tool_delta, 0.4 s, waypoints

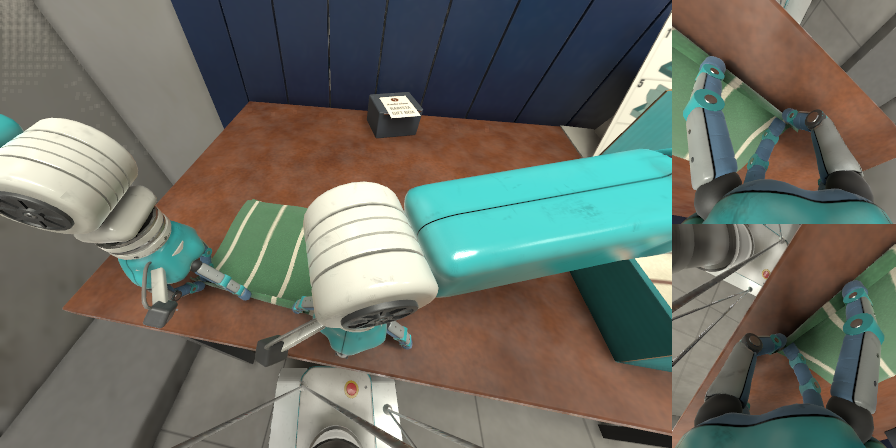R 19 334 82, 1 100 6, 29 -6 96, 0, tips 0 -6 122, 78 0 121, 0 7 123, -78 0 120. L -212 332 146, 1 100 4, -29 4 -96, 0, tips 0 7 123, 78 0 120, 0 -7 123, -78 0 121. Base. Head 0 52. Camera 352, 0 79 61, 100 0 0

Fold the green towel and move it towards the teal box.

R500492500505499500551t500473501i519500488m500525500r482500489 L499509500495500499551t500526500i518500488m500475500r481500488 B500500500
